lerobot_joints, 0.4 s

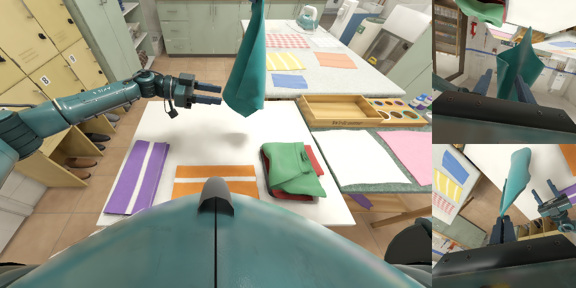R joints 123 20 -92 70 -81 90 -8, 568 -85 1271, 43 6 -90, -78 53 -34, 4. L joints 72 37 -81 83 -23 45 -86, 520 -5 1051, -1 -99 -16, 100 -1 0, 50. Torso joints 414. Base. Head 0 52. Camera 105 0 1335, 62 0 -78, 0 -100 0
{"right_j1.pos": 123.5, "right_j2.pos": 19.9, "right_j3.pos": -92.1, "right_j4.pos": 70.2, "right_j5.pos": -81.0, "right_j6.pos": 90.3, "right_j7.pos": -7.8, "right_grip.pos": 3, "left_j1.pos": 72.0, "left_j2.pos": 37.0, "left_j3.pos": -81.4, "left_j4.pos": 83.0, "left_j5.pos": -23.3, "left_j6.pos": 45.1, "left_j7.pos": -86.0, "left_grip.pos": 45, "t1.pos": 413.7, "forward.pos": 0.0, "left.pos": 0.0, "turn_left.pos": 0.0, "pan.pos": -0.1, "tilt.pos": 51.6}

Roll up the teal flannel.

{"right_j1.pos": 123.5, "right_j2.pos": 19.9, "right_j3.pos": -92.1, "right_j4.pos": 70.2, "right_j5.pos": -81.0, "right_j6.pos": 90.3, "right_j7.pos": -7.8, "right_grip.pos": 6, "left_j1.pos": 72.0, "left_j2.pos": 37.0, "left_j3.pos": -81.4, "left_j4.pos": 83.0, "left_j5.pos": -23.3, "left_j6.pos": 45.1, "left_j7.pos": -86.0, "left_grip.pos": 45, "t1.pos": 413.7, "forward.pos": -0.1, "left.pos": 0.0, "turn_left.pos": 0.0, "pan.pos": -0.1, "tilt.pos": 51.6}
